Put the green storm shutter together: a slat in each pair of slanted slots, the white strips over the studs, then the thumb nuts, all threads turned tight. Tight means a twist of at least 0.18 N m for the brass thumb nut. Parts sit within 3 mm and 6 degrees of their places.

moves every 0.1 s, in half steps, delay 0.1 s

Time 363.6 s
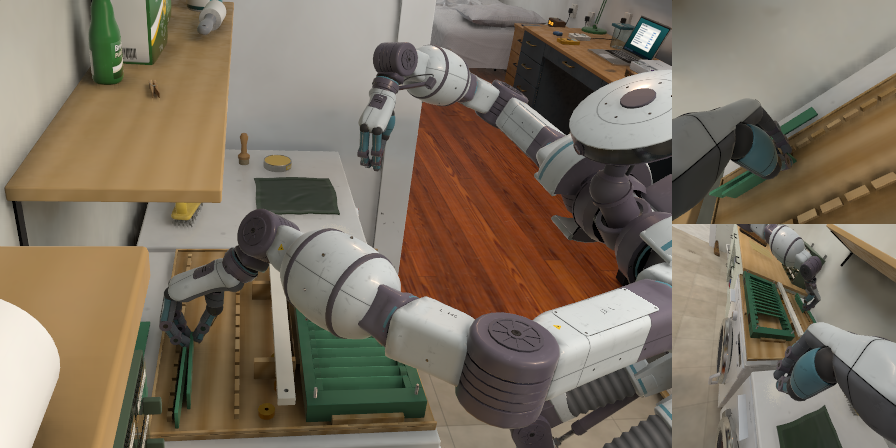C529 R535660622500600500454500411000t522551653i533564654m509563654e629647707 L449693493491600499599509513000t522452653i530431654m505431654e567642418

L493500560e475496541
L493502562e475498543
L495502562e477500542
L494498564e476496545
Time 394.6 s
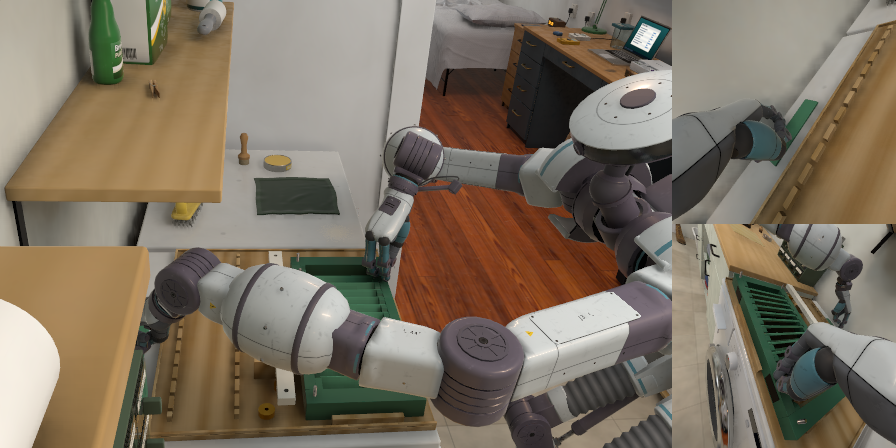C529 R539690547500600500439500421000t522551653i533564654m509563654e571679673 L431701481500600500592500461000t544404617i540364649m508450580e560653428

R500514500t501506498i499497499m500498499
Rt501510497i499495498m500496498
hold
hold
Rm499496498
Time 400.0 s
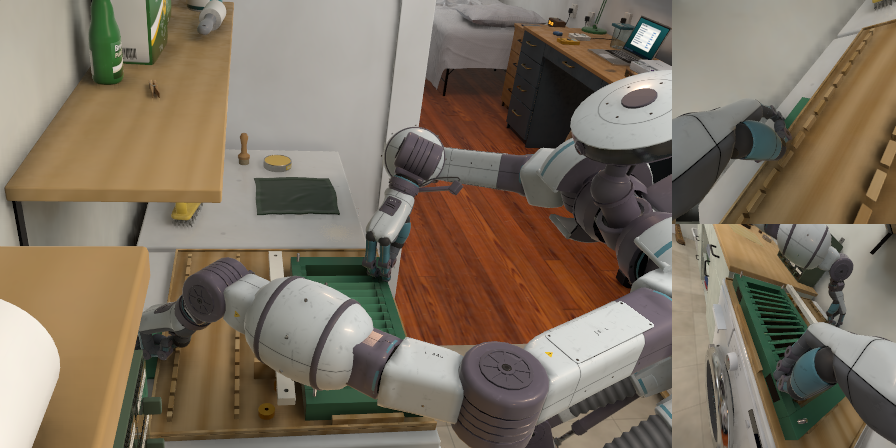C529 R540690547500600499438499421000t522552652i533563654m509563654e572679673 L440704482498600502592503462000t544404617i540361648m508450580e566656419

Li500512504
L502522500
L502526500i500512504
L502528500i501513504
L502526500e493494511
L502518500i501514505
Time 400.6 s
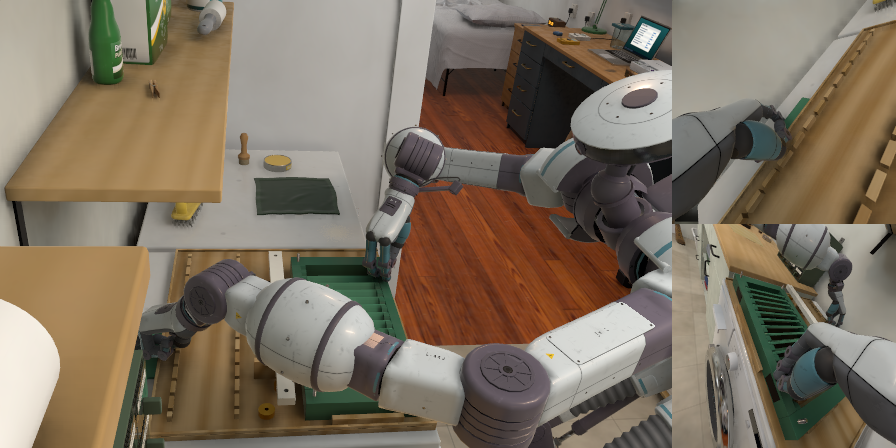C529 R540690547500600499438499421000t522552652i533563654m509563654e572679673 L440704482497600502592504462000t544404617i540361648m508450580e566656418

R498516502 L500508500i501515505
L502498502i501516505
L502490502495502489500i500516505
R500514500 L498478500498502480500
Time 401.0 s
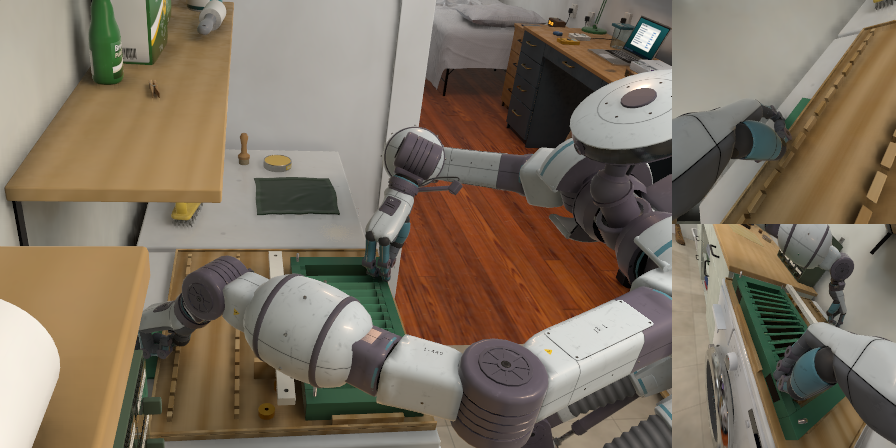C529 R539690547500600499438499421000t522552652i533563654m509563654e572679674 L440703482499600501593501462000t544404617i540362649m508450580e566655419

L496468500502502468500i500515505
R500512500 L498466500503504462500
L498470500503504460500
L498476500502502464500
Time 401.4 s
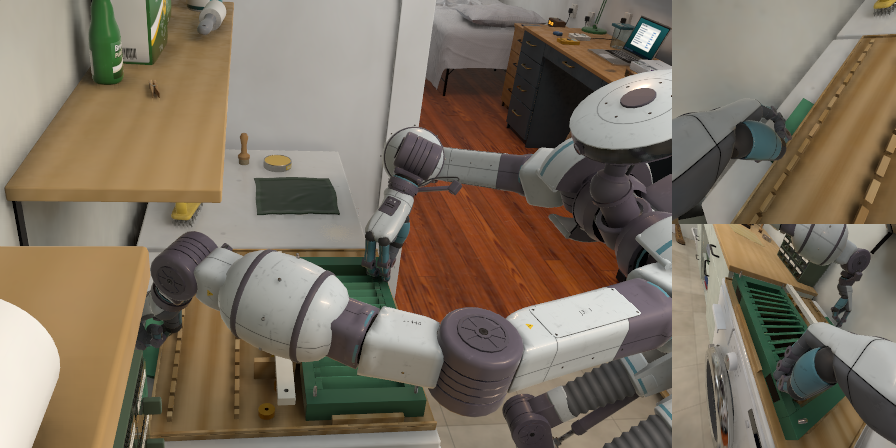C529 R539690547500600500438500421000t522552652i533563654m509563654e572679673 L440696482520598503591482461000t544404617i540365650m508450580e559650430

L498482500502502466500
L500490500501504474500
L504498502498504486500
L506506501497502494500i500509502
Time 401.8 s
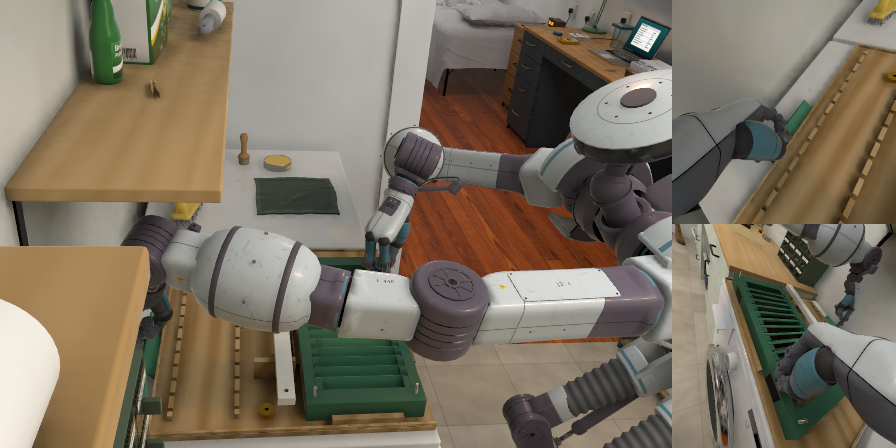C529 R539690547500600499438499421000t522553652i533563654m509563654e571679673 L439691482539592507586467460000t544404617i540369651m508450580e551645452

R502514500 Li500508502
Li500491497
L498500502i500488496
Li500489497
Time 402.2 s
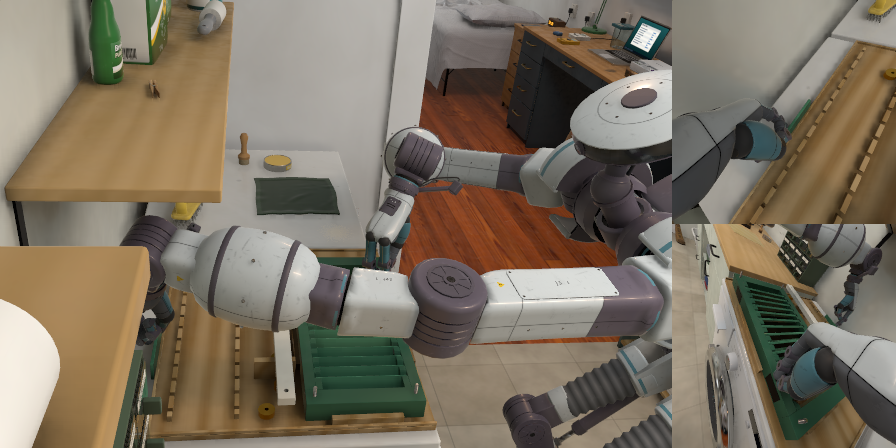C529 R540690547500600499438499421000t522553652i533563654m509563654e572679673 L440692482540591505585465460000t544404617i540372652m508450580e550645453

hold
hold
hold
hold
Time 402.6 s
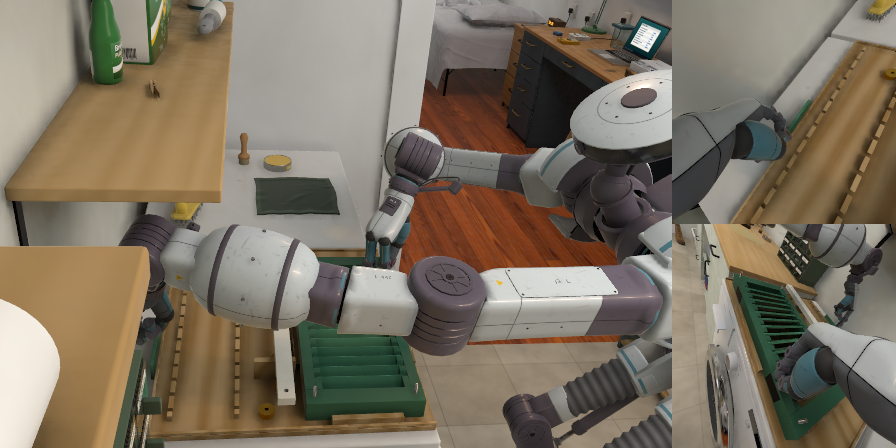C529 R540690547500600499438499421000t522553652i533563654m509563654e572679674 L440692482540591505585465460000t544404617i540364650m508450580e550645454

hold
hold
hold
hold
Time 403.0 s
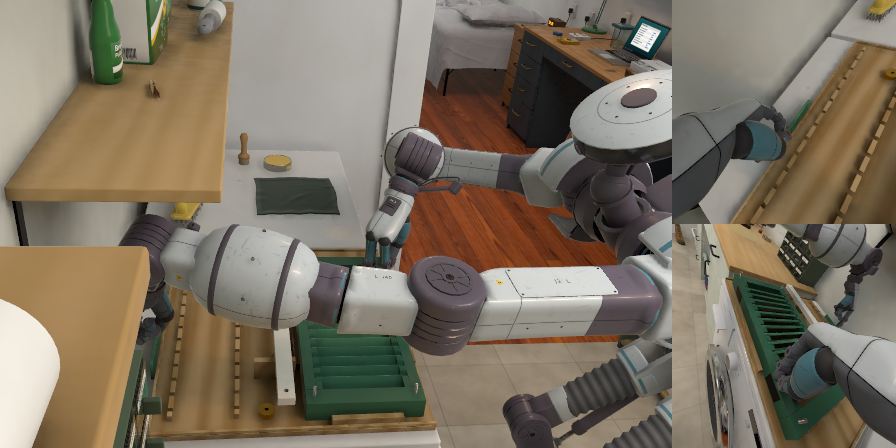C529 R540690547500600499438499421000t522553652i533563654m509563654e572679674 L440692482540591505585465460000t544404617i540364650m508450580e550644454

hold
hold
hold
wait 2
R500492500 L492494499
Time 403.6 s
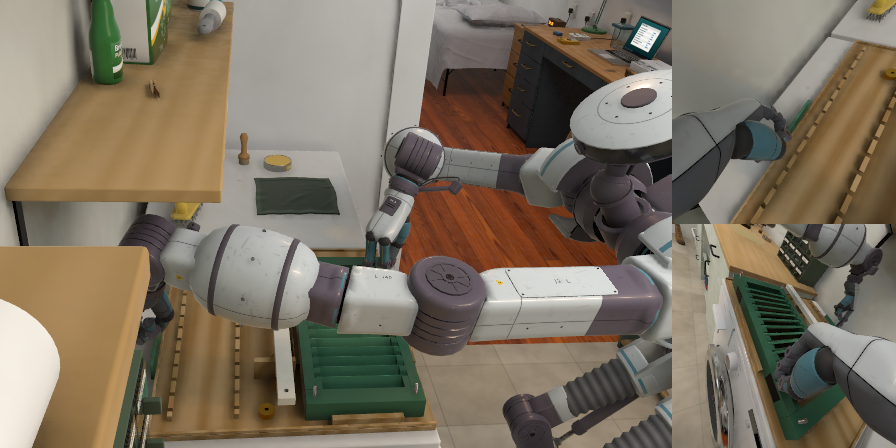C529 R540690547500600499438499421000t522553652i533563654m509563654e572679674 L440692482540591505585465460000t544404617i540364650m508450580e550644454

R500470502 L488488499
R497452508 L490484501
R498446518 L494480499
R499452542500496500500 L498466502
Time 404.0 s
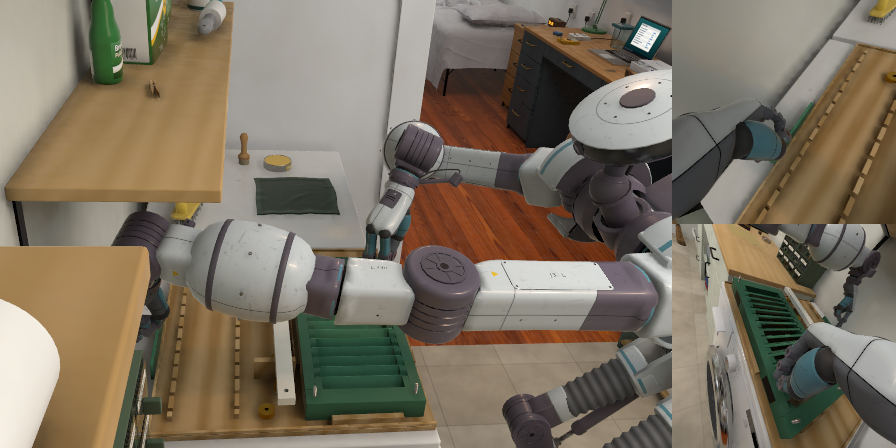C529 R539684548500600500438500421000t522553652i533563654m509563654e570677673 L438690482541591505585465460000t544404617i540364650m508450580e549642460

R496462568500494500500 L500458502
R493470588500494500500 L499460506498496502500
R495476594500494500500 L497468510495492507500
R495478590500494500500t500502500i499498500m500499500 L495484509494486513500e520498406
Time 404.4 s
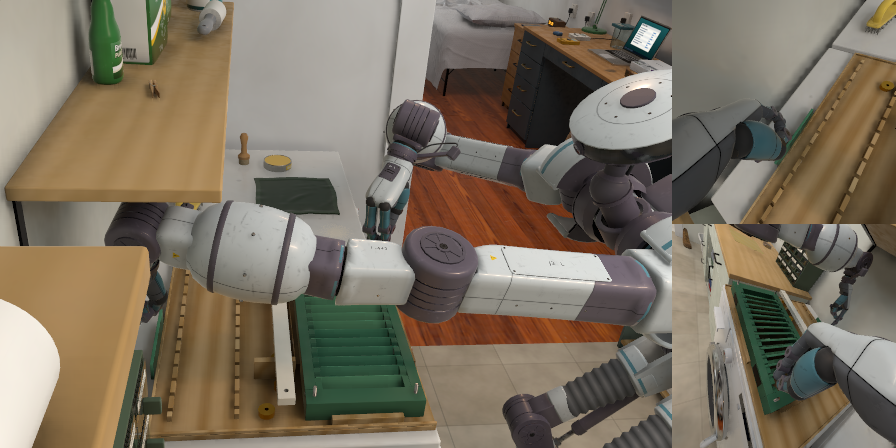C529 R538675561500600500441500419000t522553652i534563654m509563654e579671682 L438682483540592505585465461000t544404617i540364650m508450580e548638465

R494478584502494498500t500501500i500499500m501500500e576464556 L497494512496482518500
R494476586502494498500t500500499i500499500m500501500e575462549 L498500518496478520500
R493476592502494500500t500499499 L495498522495476522500
R494478598500494498500t500500499 L495498524495476524500
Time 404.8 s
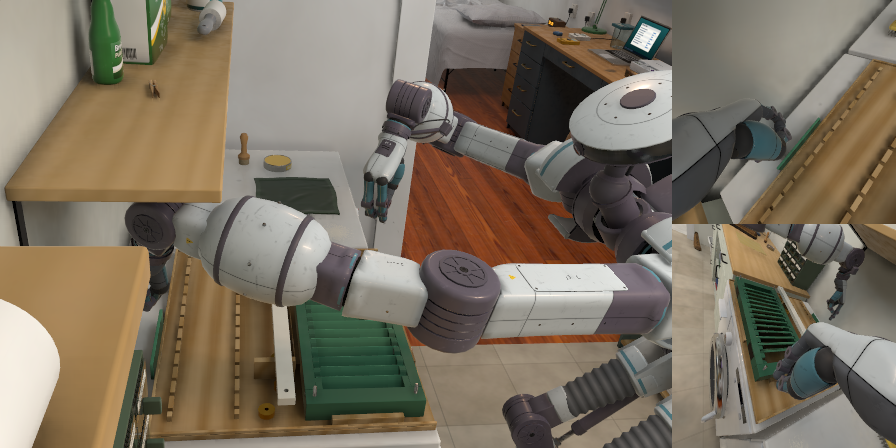C529 R537670580500600500445500416000t522551653i534564655m509563654e597664695 L436680485528596505593474474000t544404617i540364650m508450580e553637446

R492476598500494498500 L495496524493476525500
R493474594502492500500t500502500 L495500524493476523500
R493476594502492500500m500499500 L495502524493476523500
R493478590502494498500 L495500522495476524500e508482483
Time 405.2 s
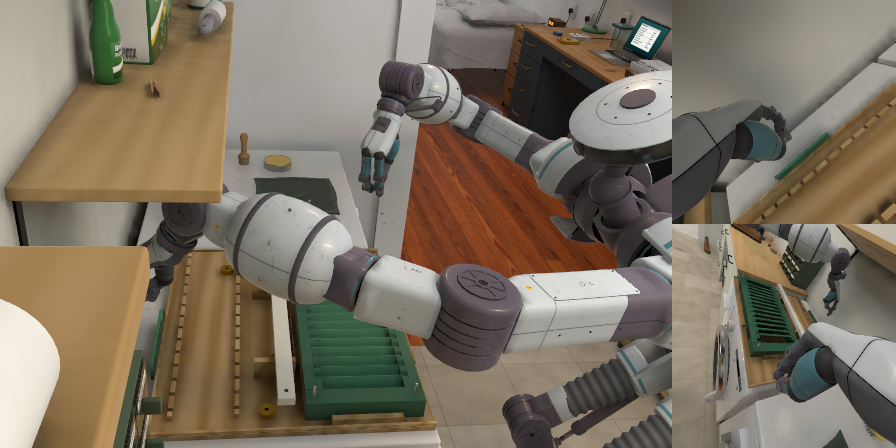C529 R536665601499600500450500414000t522551652i534564655m509563654e614656703 L435679490510599503599490493000t544404617i540364650m508450580e557636436

R494480582502496498500 L495498522495478522500
R496482564500496500500 L496500518496482516500
R497490544 L499504512497488510500
R495496522502498498500 L497500506497494506500
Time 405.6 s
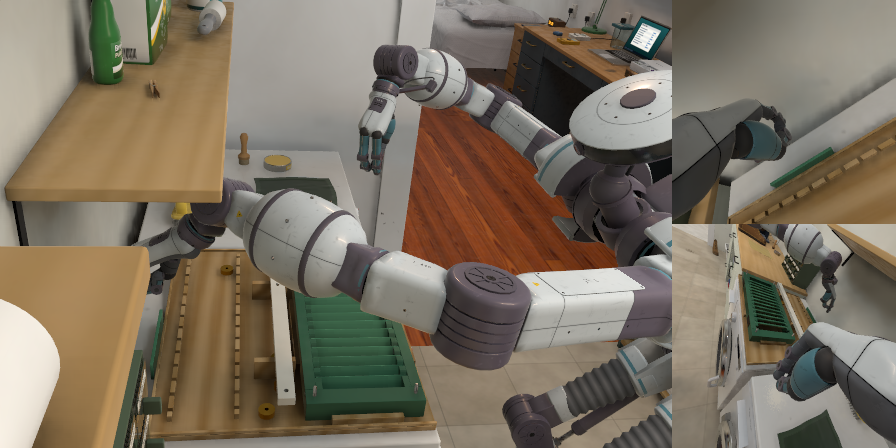C529 R535660619500600500453500412000t522551653i534564655m509563654e626649707 L433679495495600500599505510000t544404617i540364650m508450580e559633434

hold
R498500500
hold
hold
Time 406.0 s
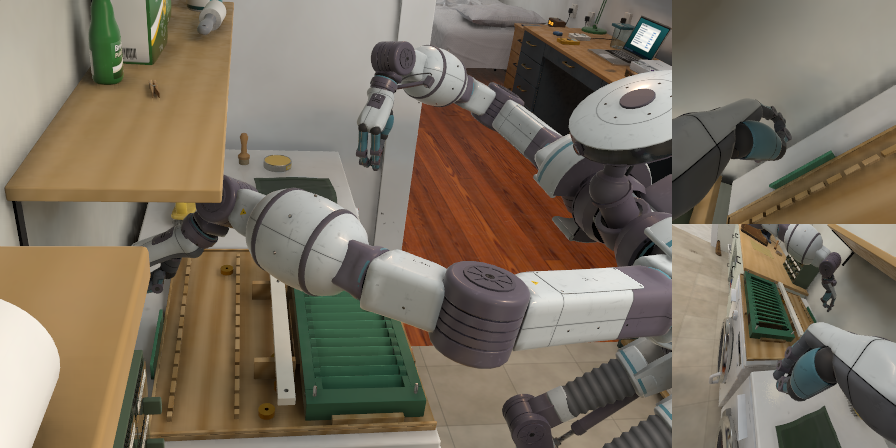C529 R534660622500600501454501411000t522551653i534564655m509563654e627648707 L432679495492600499599508512000t544404617i540364650m508450580e559632434

Lt500501501
Lt499512514i498501501m500502508
Lt494545534i494503502m499496535
Lt488578537i491506503m499467564
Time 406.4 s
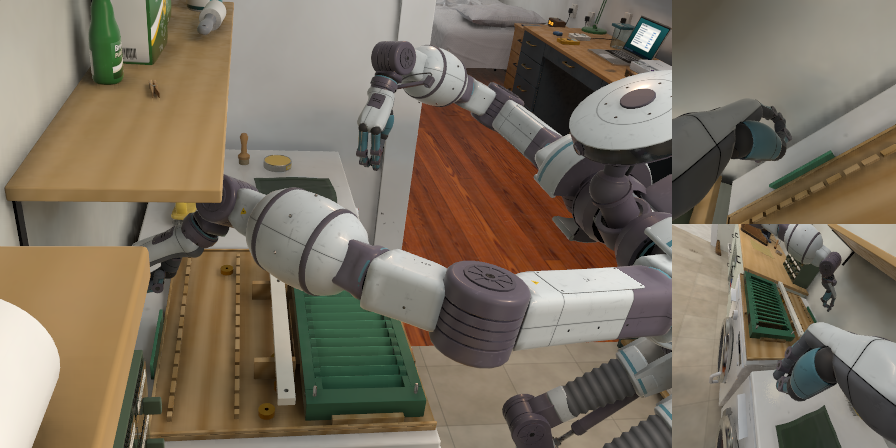C529 R534659622500600501454501411000t521551653i534564655m509563654e627649707 L433679495492600499599508512000t544406619i540364650m508451582e559632434

Lt481591523i492506503m498428564
Lt484562507i495503502m499433539
Lt488538496m499457511
Lt494518495m499477499
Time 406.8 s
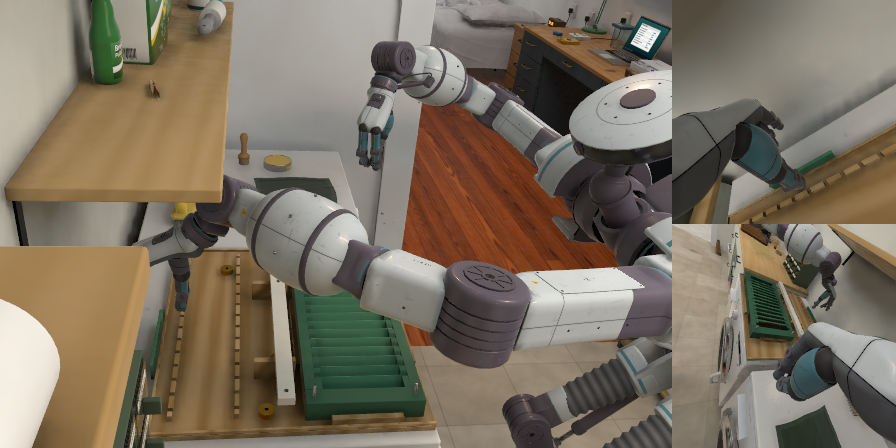C529 R534659622500600501454501411000t522551653i534564655m509563654e626649707 L433679495492600499599508512094t527496656i531370653m506393655e559632434

Lt497510497
Lm500491500
hold
hold
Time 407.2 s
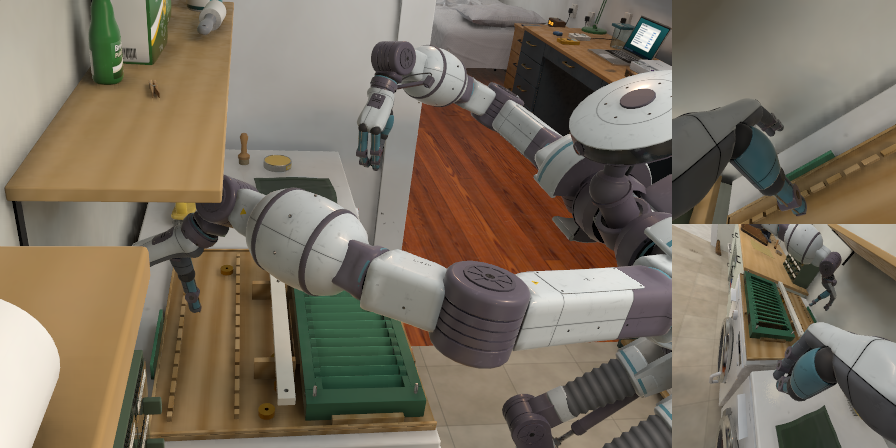C529 R534659622500600501454501411000t522551653i534564655m509563654e626649707 L433679495492600499599508512119t521513652i530372654m506371654e559632434

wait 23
L500502500t500495501i500501500m500501499
L500504500t500491502i500504501m500504500
L500506500t500489501i500507500m500508500
L500506500t500488500i500507499m500510500
L500506500t500489500m500511500
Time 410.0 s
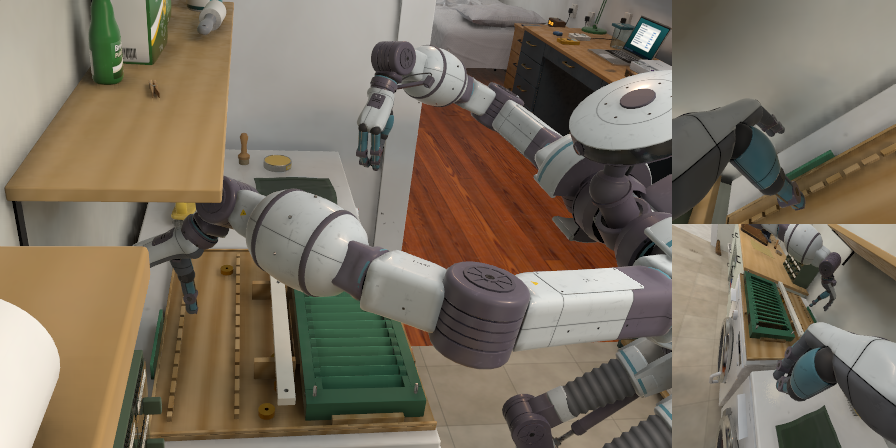C529 R534659622500600501454501411000t521551653i534564655m509563654e626649707 L433680495492600498599508512109t521505654i530378656m506374654e559633434

L500506500t500490500i500506499m500511500
L500506500t500490500i500507500m500511500
L500506500t500489500i500510500m500511500
L500506500t500489500i500511500m500511500
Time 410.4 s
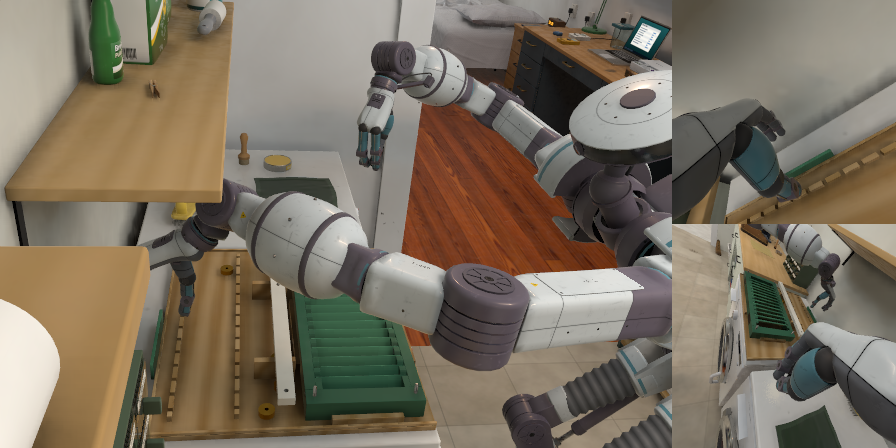C529 R534659622500600501454501411000t521551653i534564655m509563654e626649707 L433681495492600498599508512084t521492653i530387655m506388654e559633434

L500506500t500490500i500511500m500511500
L500508500t500491500i500511500m500511500
L500508500t500492500i500511500m500511500
L500508500t500492500i500511500m500512500
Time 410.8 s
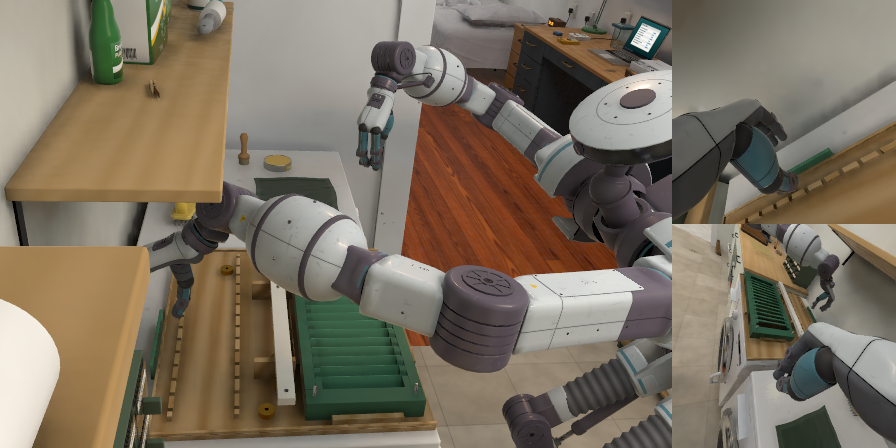C529 R534659622500600501454501411000t522551653i534564655m509563654e626649707 L433682495492600499599508512059t521480653i529401655m506401654e559634434

L500506500t500492500i500511500m500512500
L500506500t500491500i500511500m500512500
L500506498t500490500i500511500m500511500
L500506498t500490500i500506500m500505500
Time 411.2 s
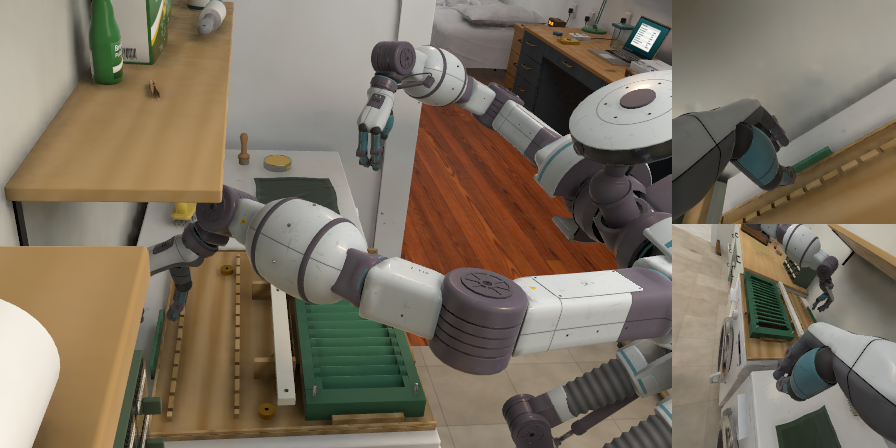C529 R534659622500600501454501411000t522551653i534564655m509563654e626649707 L433684495492600499599508512035t521470653i529414655m506416655e559635433

L500506500t500496500i500506500m500504500
L500506500t500496500
L500506500t500497499i500504499m500503499
L500506500t500499500i500501500m500501500e500498500
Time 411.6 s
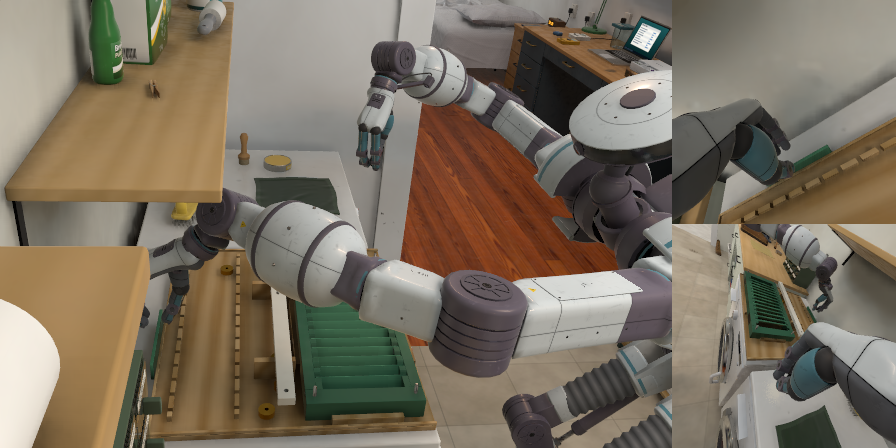C529 R534659622500600501454501411000t522551653i534564655m509563654e626649707 L433685495492600499599508512019t521462654i529423655m506423655e559636433

L502506500t500499500e500496500
L502506500e500496500
L500506500
L500506500
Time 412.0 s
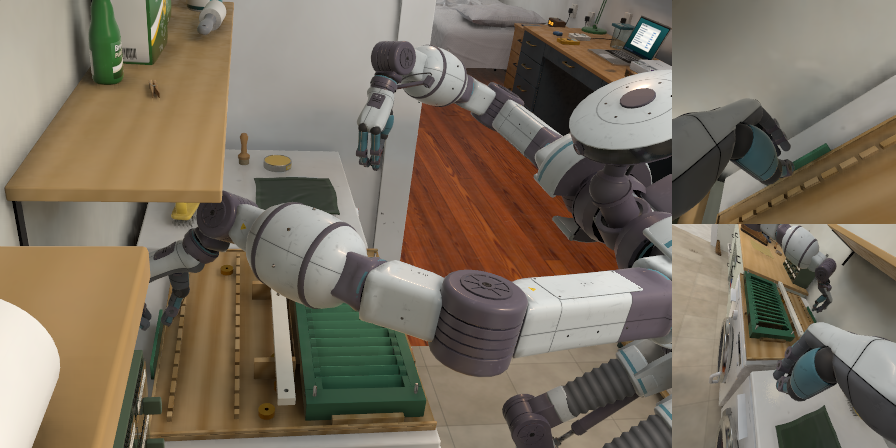C529 R534659622500600501454501411000t522551653i534564655m509563654e627648707 L433687495492600498599508512017t521461653i529423655m506424655e559635433

L500506500
L500504500
L500504500
L500504500
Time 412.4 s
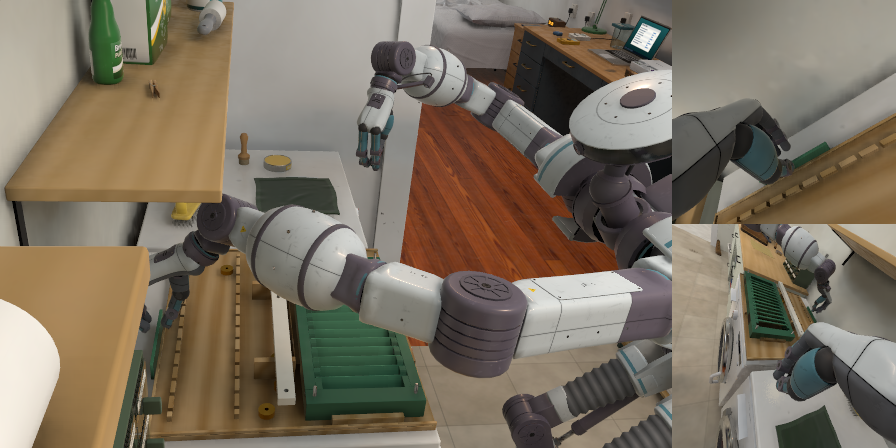C529 R534660622500600501454501411000t521551653i534564655m509563654e627648707 L433688495492600498599508512016t522460653i529423655m506423655e559636433

L500504500
L500504500
L500504500
L500504500
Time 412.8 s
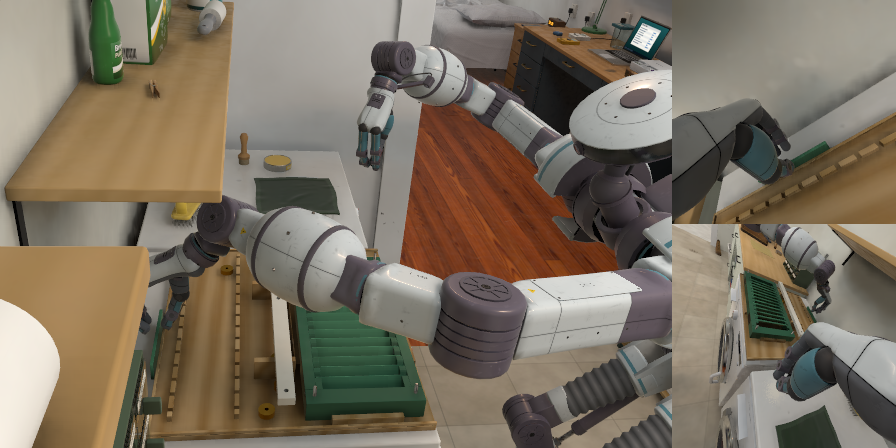C529 R534659622500600501454501411000t521551653i534564655m509563654e627648707 L433689495492600498599508512016t522460653i529423655m506423655e559636433

hold
hold
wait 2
L500510500
L502520500500500502500
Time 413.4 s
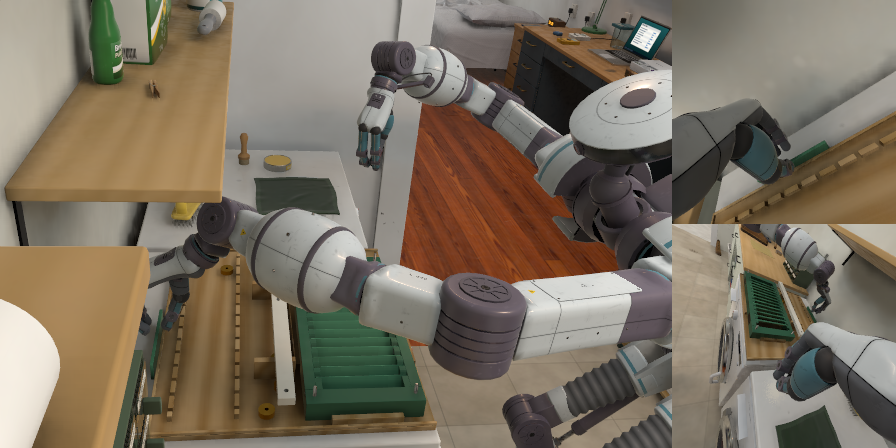C529 R534659622500600501454501411000t522551653i534564655m509563654e627648707 L433689495492600499599508512016t522460653i529423655m506423655e559637433

L502530500
L500532498
L500522500
hold
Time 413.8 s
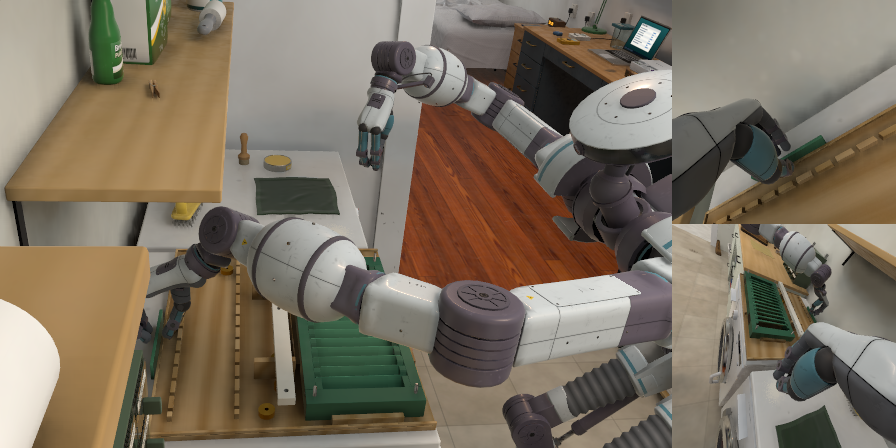C529 R534659622500600501454501411000t522551653i534564655m509563654e627648707 L433695495491600498599509512016t522460653i529423655m506423655e559640432

L500500500
hold
Lt500498500i500503500m500502500
R500500500 L500500500t500495500i500506500m500505500
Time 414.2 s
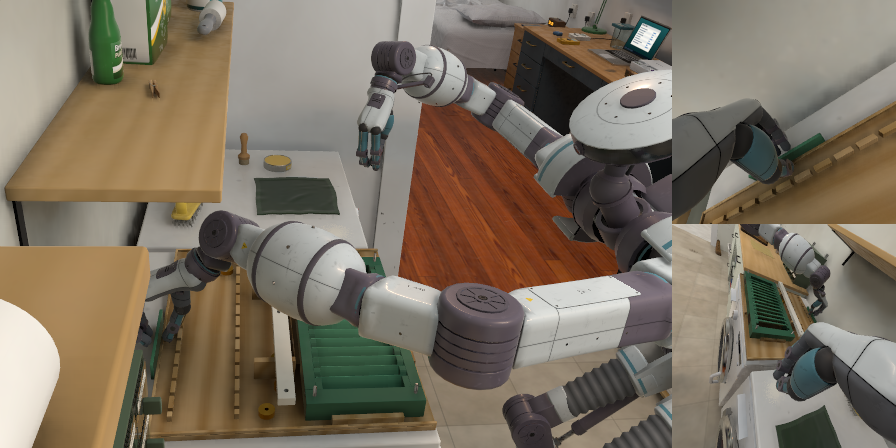C529 R534659622500600501454501411000t522551653i534564655m509563654e627648707 L433696495491600498599509512016t522460653i529423655m506423655e559640432

Lt500495500m500505500
Lt500495500i500506500m500505500
Lt500495500i500506500m500505500
Lt500495500i500506500m500505500
